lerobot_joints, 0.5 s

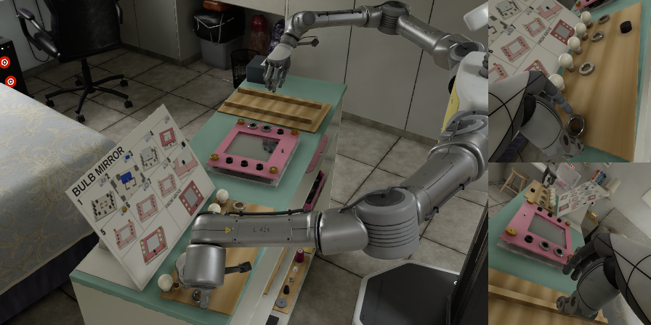R joints 72 68 -63 90 123 -55 -44, 696 -249 947, 6 16 -98, 30 94 17, 36, tips 14 25 134, 26 77 136, 6 76 135, -11 44 71. L joints 60 88 -75 70 139 -55 -66, 601 617 848, 1 -1 -100, -71 71 -1, 29, tips 13 -18 134, 17 -80 136, 7 -47 80, -11 -43 71. Torso joints 632. Base. Camera 243 1255 1740, 29 -76 -59, -93 -36 -1
{"right_j1.pos": 71.6, "right_j2.pos": 68.0, "right_j3.pos": -62.7, "right_j4.pos": 90.4, "right_j5.pos": 122.5, "right_j6.pos": -54.8, "right_j7.pos": -44.4, "right_grip.pos": 35, "right_thumb_x.pos": 14.3, "right_thumb_y.pos": 24.6, "right_thumb_z.pos": 133.6, "right_index_x.pos": 25.6, "right_index_y.pos": 77.1, "right_index_z.pos": 135.9, "right_middle_x.pos": 6.5, "right_middle_y.pos": 76.5, "right_middle_z.pos": 134.9, "right_ring_x.pos": -10.9, "right_ring_y.pos": 43.8, "right_ring_z.pos": 71.0, "left_j1.pos": 60.4, "left_j2.pos": 87.9, "left_j3.pos": -75.2, "left_j4.pos": 70.4, "left_j5.pos": 138.6, "left_j6.pos": -54.6, "left_j7.pos": -66.3, "left_grip.pos": 28, "left_thumb_x.pos": 13.2, "left_thumb_y.pos": -18.0, "left_thumb_z.pos": 134.2, "left_index_x.pos": 16.6, "left_index_y.pos": -79.5, "left_index_z.pos": 135.9, "left_middle_x.pos": 7.1, "left_middle_y.pos": -47.1, "left_middle_z.pos": 80.3, "left_ring_x.pos": -10.7, "left_ring_y.pos": -43.1, "left_ring_z.pos": 71.1, "t1.pos": 631.8, "forward.pos": 0.0, "left.pos": 0.0, "turn_left.pos": 0.0}

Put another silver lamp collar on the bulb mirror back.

{"right_j1.pos": 71.7, "right_j2.pos": 67.9, "right_j3.pos": -62.8, "right_j4.pos": 90.4, "right_j5.pos": 122.5, "right_j6.pos": -54.9, "right_j7.pos": -44.4, "right_grip.pos": 35, "right_thumb_x.pos": 14.4, "right_thumb_y.pos": 23.9, "right_thumb_z.pos": 133.9, "right_index_x.pos": 25.5, "right_index_y.pos": 77.1, "right_index_z.pos": 135.9, "right_middle_x.pos": 6.5, "right_middle_y.pos": 77.3, "right_middle_z.pos": 135.6, "right_ring_x.pos": -10.7, "right_ring_y.pos": 43.6, "right_ring_z.pos": 70.8, "left_j1.pos": 59.6, "left_j2.pos": 87.4, "left_j3.pos": -75.0, "left_j4.pos": 70.1, "left_j5.pos": 138.7, "left_j6.pos": -54.2, "left_j7.pos": -66.9, "left_grip.pos": 6, "left_thumb_x.pos": 14.6, "left_thumb_y.pos": -25.2, "left_thumb_z.pos": 134.2, "left_index_x.pos": 16.4, "left_index_y.pos": -68.0, "left_index_z.pos": 135.1, "left_middle_x.pos": 7.1, "left_middle_y.pos": -47.1, "left_middle_z.pos": 80.4, "left_ring_x.pos": -10.7, "left_ring_y.pos": -43.3, "left_ring_z.pos": 70.4, "t1.pos": 631.7, "forward.pos": -0.1, "left.pos": 0.0, "turn_left.pos": 0.0}
